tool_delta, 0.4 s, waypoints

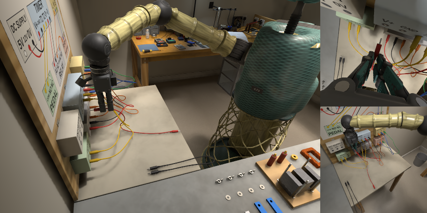R -198 446 582, -1 100 0, -28 0 96, 10. Base. Camera 676, 2 61 80, 100 -3 0

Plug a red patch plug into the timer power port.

R503500501500500500490
